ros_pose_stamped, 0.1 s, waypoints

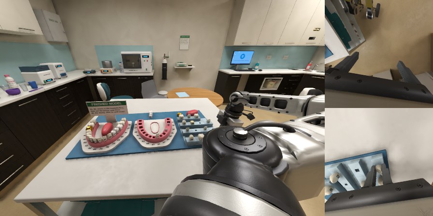R 58 -602 901, 12 7 -99, -62 79 -2, 16. L 377 298 1240, 0 0 -100, 0 100 0, 110. Base. Head -58 28. Camera 88 -77 1287, 47 -75 -47, -85 -53 0
right_pose: {position: {x: 0.0584, y: -0.6019, z: 0.9010}, orientation: {x: -0.327, y: 0.942, z: 0.013, w: 0.070}}
right_gripper: {position: 0.0156}
left_pose: {position: {x: 0.3769, y: 0.2982, z: 1.2404}, orientation: {x: -0.001, y: 1.000, z: 0.000, w: 0.000}}
left_gripper: {position: 0.1100}
base: {forward: 0.0000, left: 0.0000, turn_left: 0.000}
head: {pan: -1.014, tilt: 0.488}

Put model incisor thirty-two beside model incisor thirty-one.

right_pose: {position: {x: 0.0583, y: -0.6016, z: 0.9229}, orientation: {x: -0.331, y: 0.941, z: 0.013, w: 0.068}}
right_gripper: {position: 0.0005}
left_pose: {position: {x: 0.3766, y: 0.2988, z: 1.2406}, orientation: {x: -0.001, y: 1.000, z: 0.000, w: 0.000}}
base: {forward: -0.0002, left: 0.0000, turn_left: 0.000}
head: {pan: -1.013, tilt: 0.488}
